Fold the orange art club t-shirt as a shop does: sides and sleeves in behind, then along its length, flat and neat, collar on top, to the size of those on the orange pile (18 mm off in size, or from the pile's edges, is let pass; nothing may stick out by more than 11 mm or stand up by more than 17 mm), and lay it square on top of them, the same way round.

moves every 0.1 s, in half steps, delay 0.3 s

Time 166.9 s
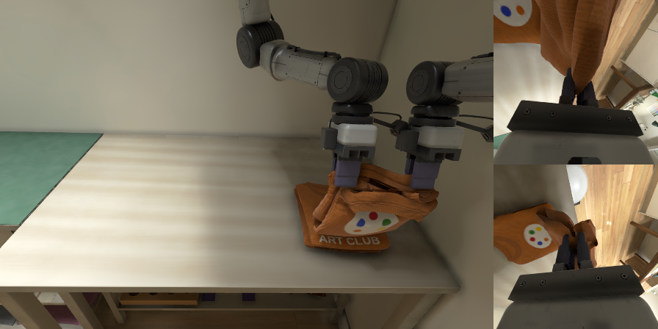C535 R582576342500594465500465406009e582497285 L547575342500594465500465406008e509532431

R500512471496502499500 L501510473498502501500
R500512479 L500510479498502499500
R501510487 L501510487
R500512494498500501500 L498512494498500501500
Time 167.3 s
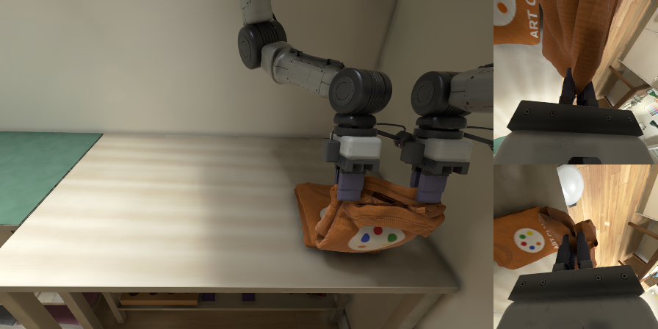C535 R582578336500593463499463407009e580496281 L547578336500593463500463407008e510531425

R501512498 L500512500
R501512502 L501512504498500501500
R499512502498500499500 L499514502
R499512504 L499512502498502499500
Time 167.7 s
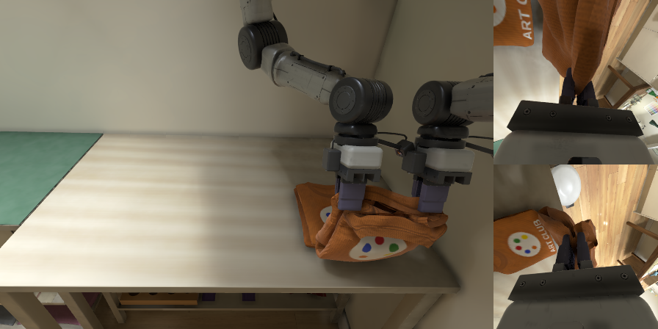C535 R582581334500593462499462407009e580496281 L547580334500593462500462407008e510531424

R500508506 L499508504498502499500
R502504506 L500504508
R500502508498500501500 L501502510498500501500
R500502515 L500500515
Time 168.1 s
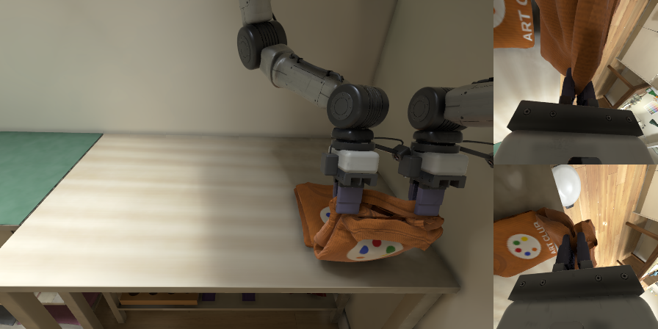C535 R582583335500592461499461408009e580498282 L547583334500592461499461408008e509531424

R500502521498500499500 L499500519498500499500
R501500525 L501502525498500499500
R499500527498500501500 L499500527
R502500529 L502500529498500501500
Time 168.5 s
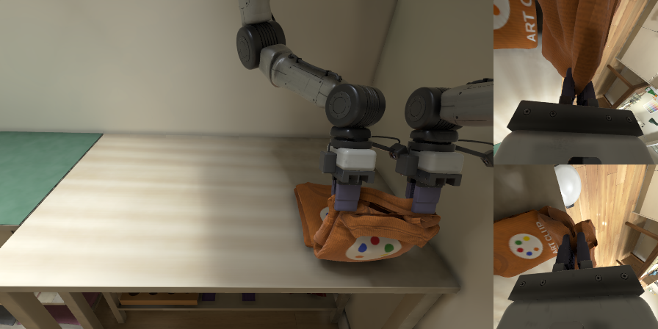C535 R582583338500592460500460408009e580499286 L547583338500592460500460408008e508531428

R500502529498502499500 L500502529496500501500
R501502531498502499500 L500502529
R500502529 L500500529498502499500e501500531
R501502527498500501500 L499502527e502500530
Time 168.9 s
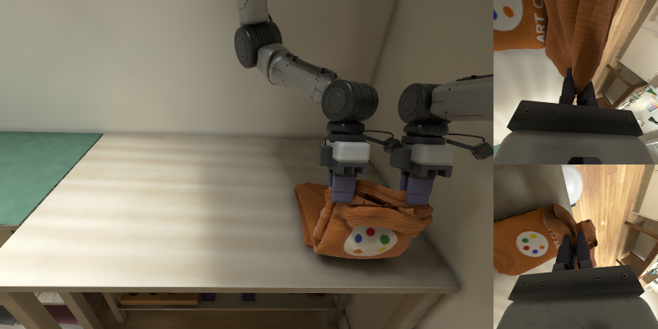C535 R582584343500591459500459409009e581501290 L547584343500591459500459409008e507532432

R499502527 L499504525498500501500
R499504527498500499500 L499504525498500501500
R499506527498500499500 L499504527
R499508527 L500508529498500499500
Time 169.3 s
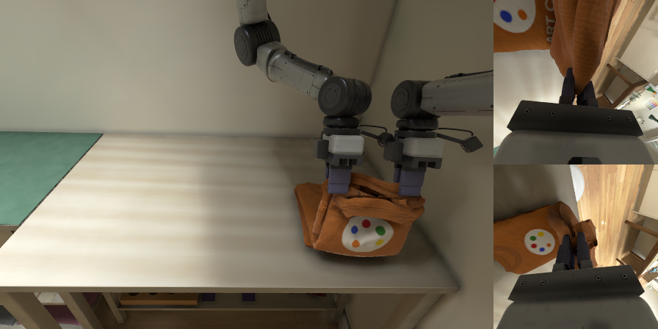C535 R582584350500591458499458409009e582504298 L547584350500590457500457410008e507532440

R499508527498500501500 L499508527496500499500
R499508527 L499508527
R500508529498500499500 L499508527498500501500
R501510527 L499510527
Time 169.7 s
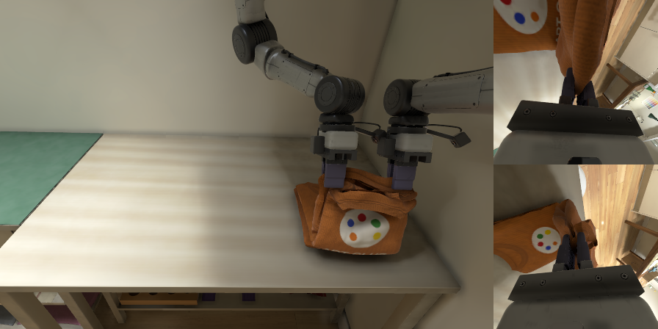C535 R582586356500590456499456410009e582506304 L547586356500590456500456410008e505532446

R501512525 L501512527
R499512525498500501500 L501512525498502499500
R501514525 L499514525
R499516527 L499516525498500501500
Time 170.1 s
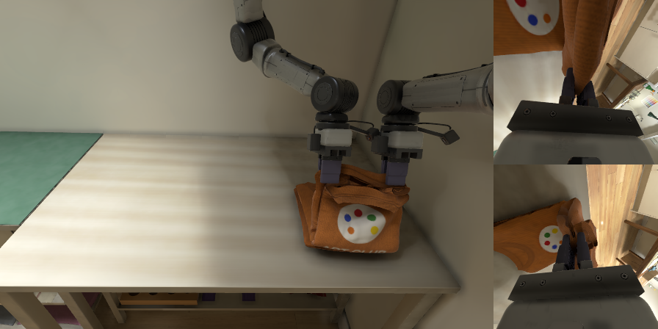C535 R582588361500589455499455411009e582508309 L547588362500589455500455411008e504532450

R501518525 L501518525
R501520525 L500520523
R501522525 L501522525498500499500
R500522521498500499500 L498524523
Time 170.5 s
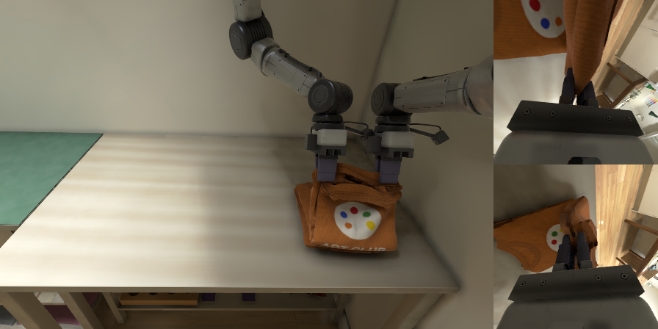C535 R582591367500589454500454411009e581510316 L547591367500589454500454411008e503531454

R500522521 L498522521
R499522519 L499522519
R499522519 L502522520
R501520516 L501520518
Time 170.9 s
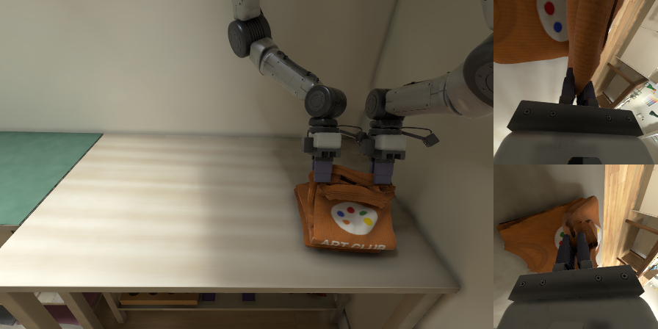C535 R582597373500588453499453412009e578512325 L547596373500588453500453412008e502531458

R501520516 L501522516
R501524516 L500522515
R501524516 L500524515e508498506
R500522515 L501522516
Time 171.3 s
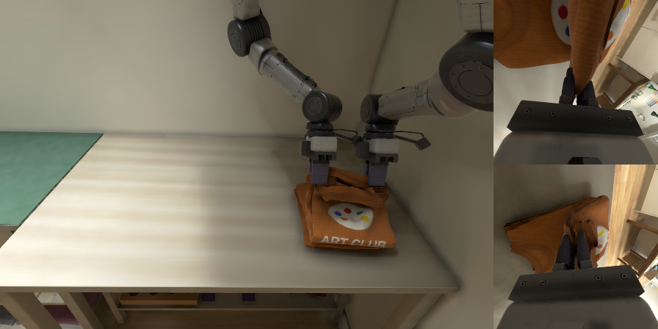C535 R582601376500588453499453412009e576514330 L547601376500588453500453412008e502530459

R499522513 L500522515
R499520513 L499520511
R501516510 L501516510
R502512508 L502510506
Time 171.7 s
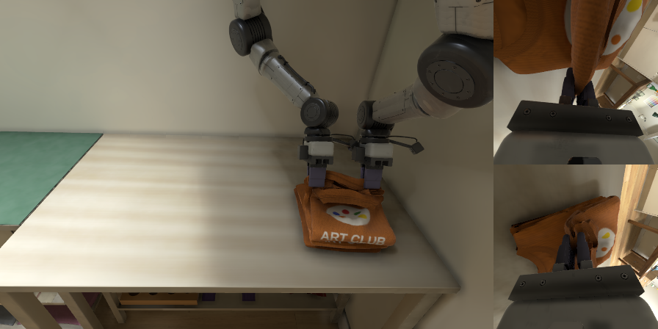C535 R582607380500588453499453412009e572516338 L547607380500588453500453412008e503530461

R501508504 L499508504
R499504502
hold
hold
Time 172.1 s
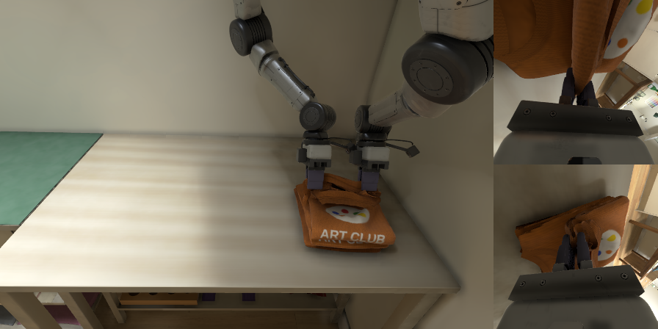C535 R582610381500588453499453412009e570516341 L547609382500588453500453412008e503530460

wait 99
R502502501 L501502502
R502504501499500502500 L501504502501500502500
R501506504 L499506504
R499508504500500500500 L499508504
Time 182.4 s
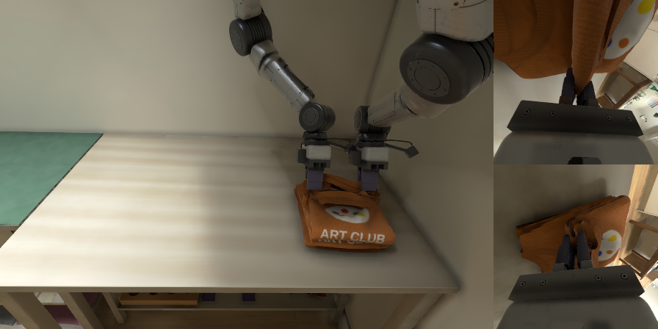C535 R582610382500588453499453412009e570516342 L547610382500588453500453412008e503530460

R500510506 L500510506
R500510506 L500510506
R500508506 L500508506
R502508506 L500508506
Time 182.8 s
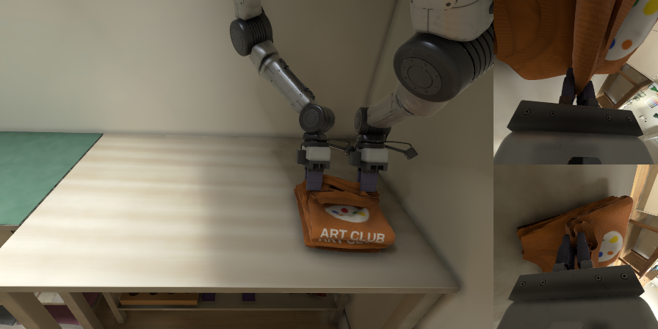C535 R582611382499588453500453412009e569517344 L547611383500588453500453412008e503530460

R501508504 L501508504
R499504504
R500502500 L498502501
hold
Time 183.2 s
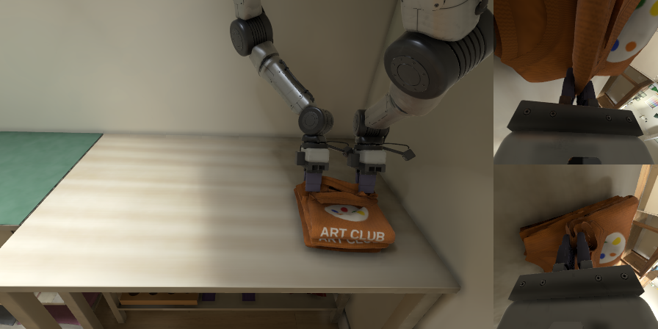C535 R583613384500588453500453412009e567517347 L547613384500588453500453412008e503530460

hold
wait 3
R500500500502500499510 L500498500500500500510
R500500500504500499515 L502498499502500499516
R500498500506500498500 L502498499506500498500
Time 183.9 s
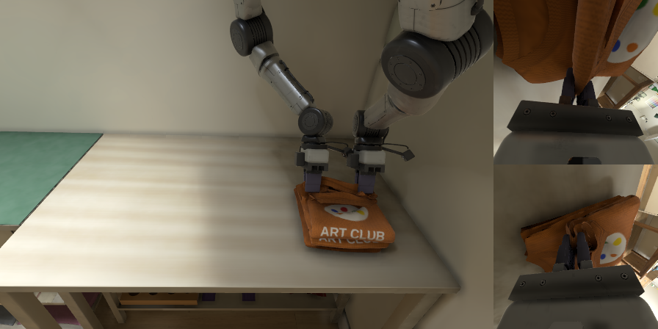C535 R582614384500588453500453412009e566517348 L547614384500588453500453412008e503530460

R500498500508500500527 L499498498508500500528
R500498500509500502500 L499498498508500500500
R501498498510500499521 L502498499510500499527
R500498500510500499500 L500496500510500499500
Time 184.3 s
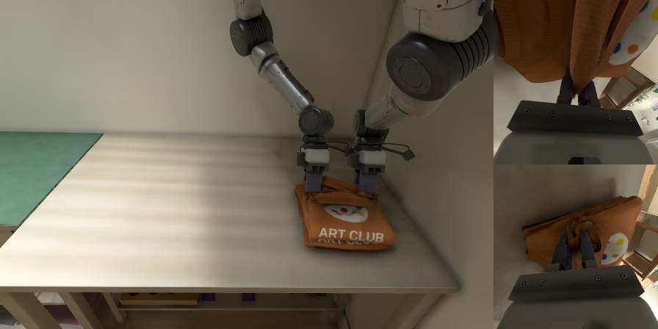C535 R582613384500590456500456410022e567517346 L547613384500590456500456410017e503530460

R499498498511500501516 L499496498511500501521
R498498501511500501500 L499498498511500501500
R501498498508500500515 L499498498508500500515
R500498500506500500500 L498498499506500500500
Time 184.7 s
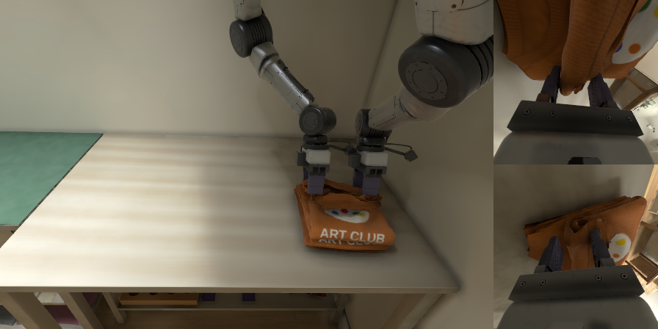C535 R582613384500593463500463407052e569517340 L547613384500593463500463407053e503531458

R500500500504500501500
R500500500 L502500499502500499500
hold
hold
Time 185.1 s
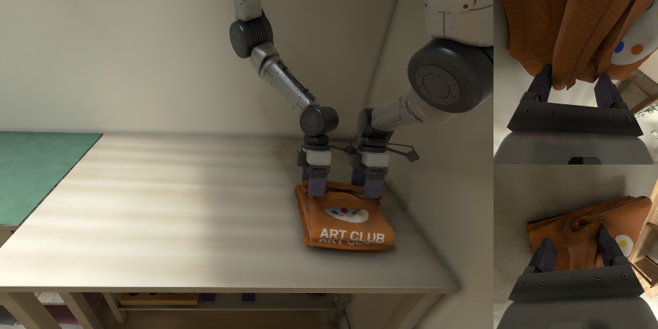C535 R582613384500595469500469405072e570517336 L547612384500595468500468405072e503531456

hold
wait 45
R501498498504500499505 L500498500504500501504
R500494494510500499509 L500496500508500500509
R501492487516500499500 L503494495515500500500
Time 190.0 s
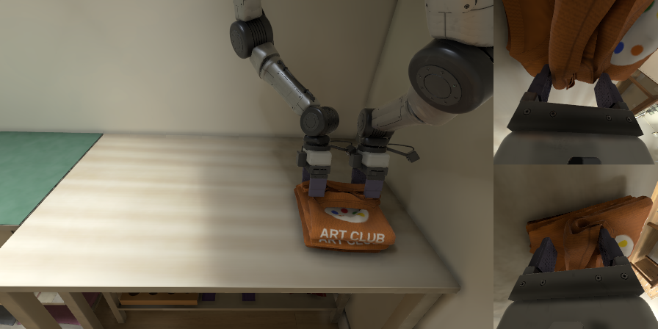C535 R582612384500595469500469405072e570517336 L547612384500595469500469405072e503531456

R501490483521500500514 L503494497521500500513
R501488481525500499500 L505490496525500499500
R501486481527500501509e513488430 L505490496527500501508
R499486482527500501500 L503490497527502501500
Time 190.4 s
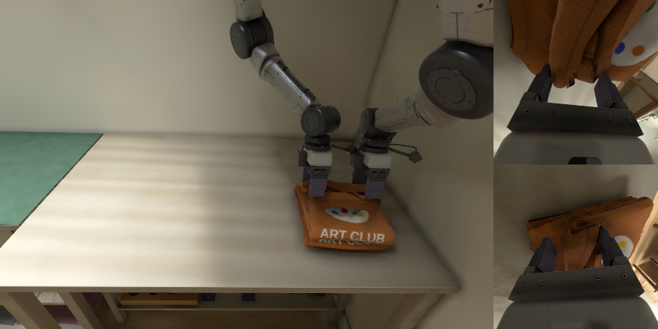C535 R582611382500598478500478402077e572517326 L547611383500597477500477403077e504531453

R503486480525500499504 L503490497527502501505
R500490485521500500500 L501492498521500500500
R499494490515500500500 L503496497515500500500
R499502496511500501500 L502502499511500501500
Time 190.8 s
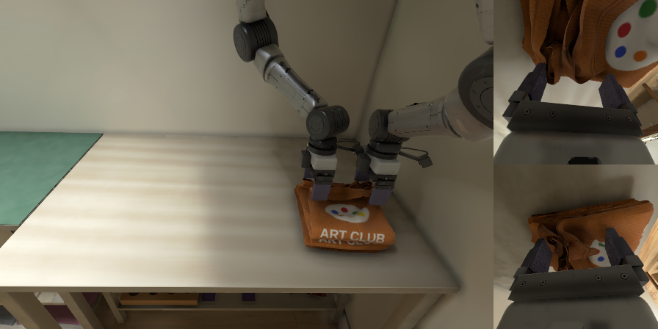C535 R583608378501600498500498400094e574514311 L548609383500600497500497400093e507532447

R501508496506500500500 L499506498508500500500
R501514496504500501500 L497510497506500500500
R499518496504500501500 L498514499504500501500
R499520498504500499500 L500516500e510498491
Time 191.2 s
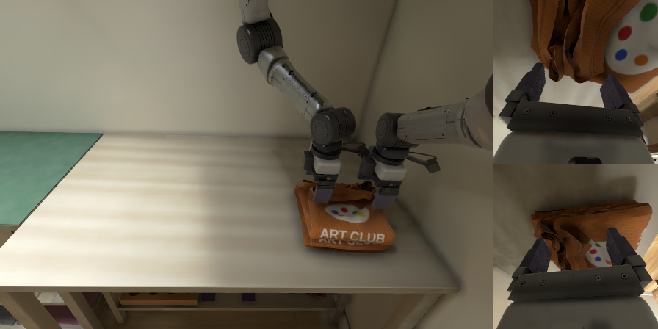C535 R583607376500600508500508400094e574514306 L549609382500600507500507400094e509532443

R499520498504500499500 L500516500502500499500
R500516500 L502512499
R500512500 L501508498502500499500
R499506504 L501506502
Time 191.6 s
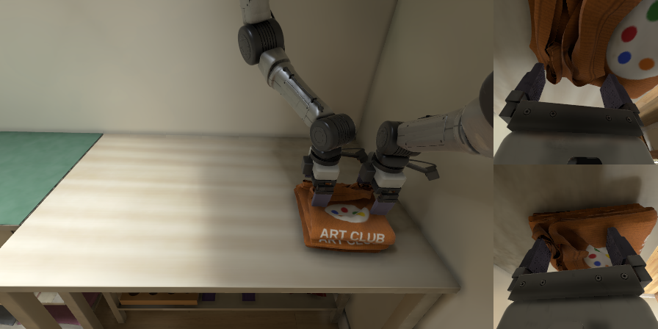C535 R583611375500599511500511401094e572515306 L548611382500599511500511401094e510532441

R500502506 L499502504
R499502511 L500500506
R501500516 L500500508
R499500519 L501500510
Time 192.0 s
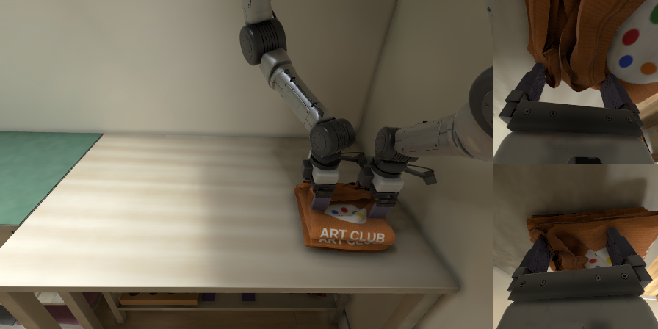C535 R583613375500599512500512401094e571516308 L549614382500599512500512401094e511531439

R499500519 L499500511
R499500519 L499502511
R501500518 L499502511
R500500521 L501500512
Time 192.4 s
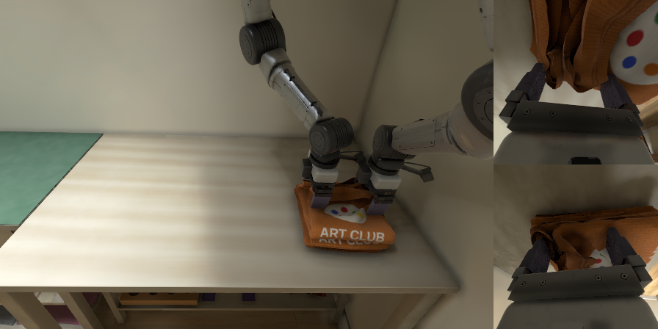C535 R582614379500599512500512401094e571517311 L549614384500599512500512401094e510531441

R500500523502500499500 L500500515
R500500523 L501500516
R500500523 L501500516
R498500523 L501500516502500499500
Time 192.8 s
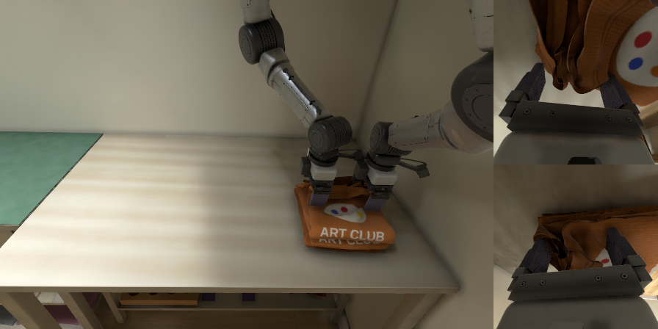C535 R582614383500599512500512401094e571517315 L549614386500599512500512401094e510531443

R500500523 L501500516
R500500523502500501500 L500500515
R501500518 L500500515
R501500516 L501500512
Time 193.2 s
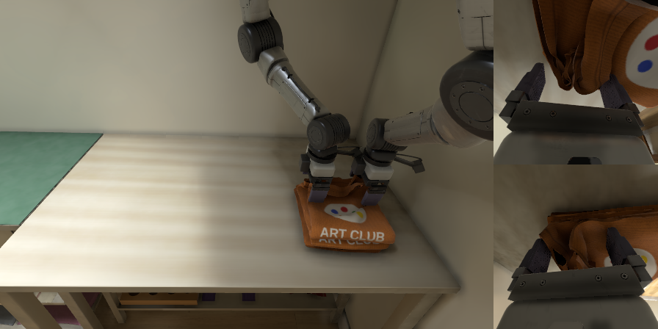C535 R582614388501599513500513401094e570518320 L549614390500599513500513401094e509531446

R500500515 L501500510502500501500
R501500510 L500500508
R501500504
L499500502
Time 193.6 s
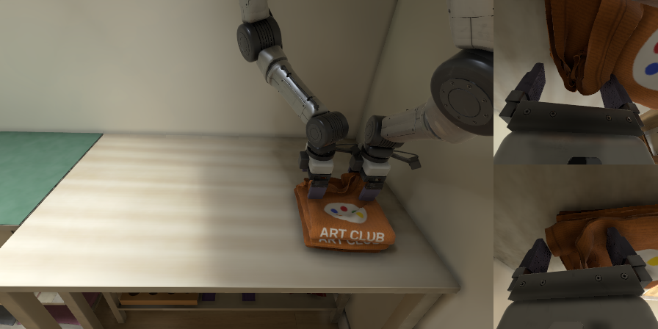C535 R582614392500599514500514401094e570518322 L549614393500599513500513401094e508531448

hold
hold
hold
hold
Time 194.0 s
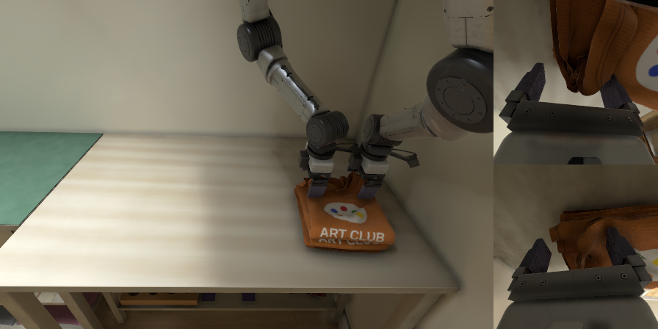C535 R583614394500599514500514401094e570518324 L549614394500599514500514401094e509531448

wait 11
R499500502 L501500502
R499500504 L501500504
R500500508 L500500508
R501500510 L501500510
R500500515 L499500513
R498500515 L499500513
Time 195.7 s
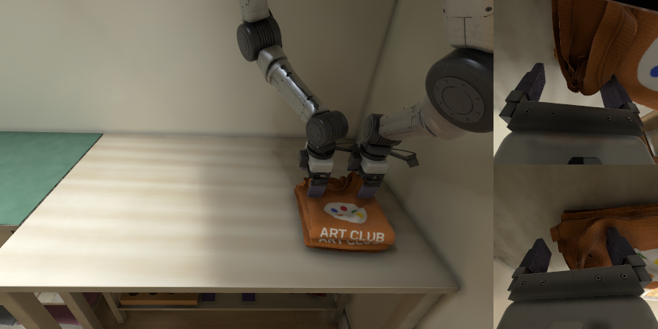C535 R582614394500599514500514401094e570518324 L549614394500599514500514401094e509531449

R499500517 L498502515
R499502517 L499502517
R501502516 L499500519
R501500516 L501500516499500498500
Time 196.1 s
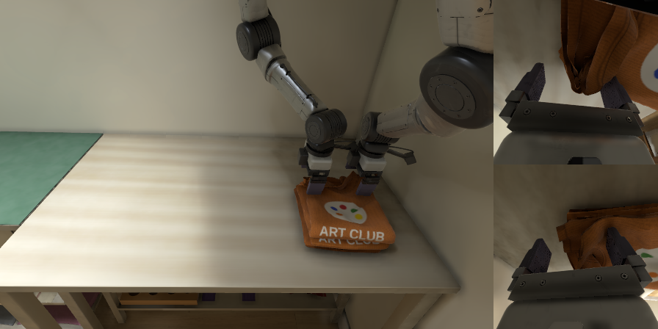C535 R582614398500599514500514401094e570518328 L549614397500599514500514401094e508531451

R499500517 L500502515
R498502515 L500502515
R500502515 L500502515e504496515
R500500515 L499500513
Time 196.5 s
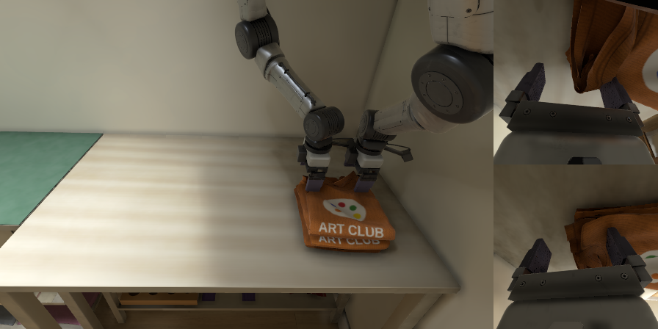C535 R582614401500599514500514401094e569519332 L549614401501599514500514401094e507531454

R500500515 L500500515
R499502513 L498502515
R500502515 L499502517
R501502516 L501502516
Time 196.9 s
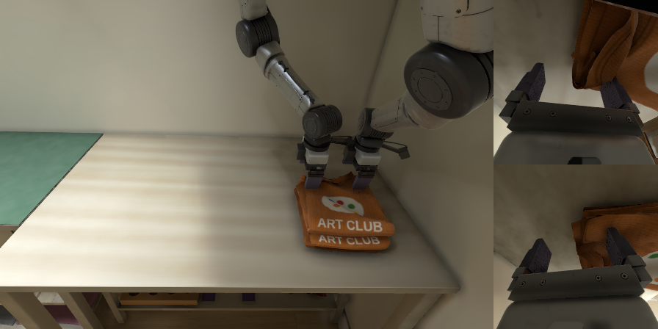C535 R582614404500599514500514401094e568519334 L549614404501599514500514401094e507530457

R500502515 L500502515
R500502515 L500502515
R500502515 L499502517
R499502513 L500502515
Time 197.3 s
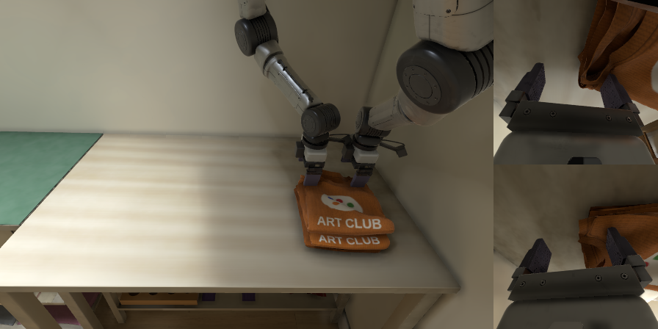C535 R582615408500599514500514401094e567519339 L548615407501599514500514401094e506530460

R499502513 L499502513
R499502511 L499502511
R498500509 L499502511
R500500506 L500502508
